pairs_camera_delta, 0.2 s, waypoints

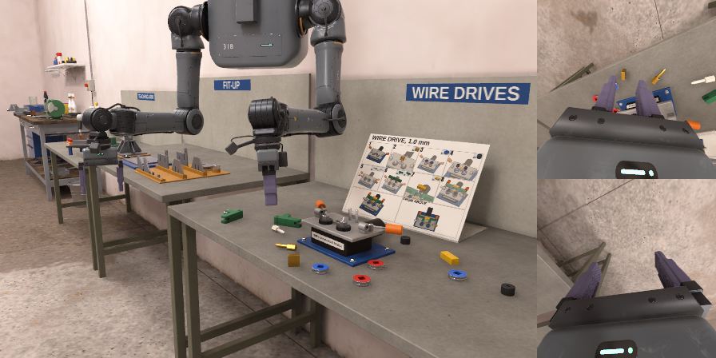R -505 29 1340, 1 99 17, -92 8 -39, 94. L 7 49 1080, 7 99 9, 3 -9 100, 36. Base. Camera 442, -1 -98 -21

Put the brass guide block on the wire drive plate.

R: position x=+0 y=+0 z=+0 | L: position x=+49 y=+11 z=+0 rotation rx=+7.3 ry=-9.3 rz=-10.4 | base forward=+0 left=+0 turn_left=+0.0
